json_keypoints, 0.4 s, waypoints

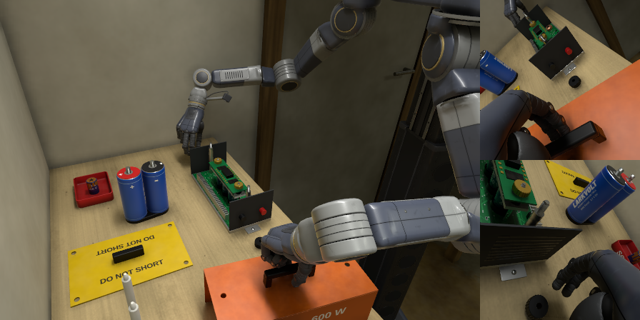R 548 -278 57, 1 -1 -100, 46 89 0, 44, tips 15 18 124, 23 76 125, 6 76 125, -10 40 66, -22 39 59. L 395 337 122, 0 0 -100, -23 97 0, 26, tips 15 -26 124, 23 -67 126, 6 -67 125, -10 -40 66, -22 -39 59. Base. Camera 566 731 611, -15 -84 -51, -99 16 3
{"right": {"points": [546.6, -276.7, 176.6, 532.8, -305.8, 56.7, 562.3, -249.3, 56.5], "thumb": [14.8, 17.6, 124.4], "index": [23.4, 76.5, 125.4], "middle": [6.0, 76.2, 125.3], "ring": [-9.7, 40.2, 65.8], "little": [-21.5, 39.3, 59.4]}, "left": {"points": [394.9, 337.4, 242.2, 389.6, 359.6, 122.2, 400.1, 315.1, 122.2], "thumb": [14.9, -26.2, 124.5], "index": [23.4, -66.6, 125.6], "middle": [6.4, -67.3, 125.4], "ring": [-9.6, -39.9, 66.4], "little": [-21.6, -38.9, 59.4]}, "base": [0.0, 0.0, 0.000]}

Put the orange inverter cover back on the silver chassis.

{"right": {"points": [548.2, -276.8, 177.2, 533.5, -306.0, 57.5, 563.4, -249.6, 57.0], "thumb": [14.9, 17.4, 124.5], "middle": [6.0, 76.3, 125.3], "ring": [-9.8, 40.1, 65.4], "little": [-21.2, 39.3, 58.9]}, "left": {"points": [394.7, 337.3, 242.3, 391.4, 352.3, 122.3, 398.3, 321.9, 122.3], "thumb": [14.9, -33.5, 124.5], "index": [23.4, -57.0, 125.7], "middle": [6.3, -59.5, 125.4], "ring": [-9.6, -39.9, 66.5], "little": [-21.4, -38.9, 59.4]}, "base": [-0.2, -0.2, -0.001]}
